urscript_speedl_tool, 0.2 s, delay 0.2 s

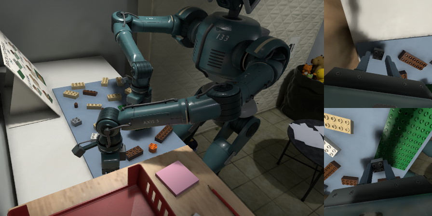R -34 590 811, -1 100 0, 46 1 89, 30. L -94 605 512, 0 100 0, -22 0 98, 43. Base. Camera 659, 6 55 83, 99 -11 0

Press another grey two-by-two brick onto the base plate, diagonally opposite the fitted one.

speedl(in_tool([0.119, 0.169, -0.005, 0.00, 0.00, 0.72]), a=5) # right
rq_move(254) # right
speedl(in_tool([0.000, 0.000, 0.000, 0.00, 0.00, 0.00]), a=5) # left
rq_move(154) # left
set_base([0.000, 0.000, 0.00])
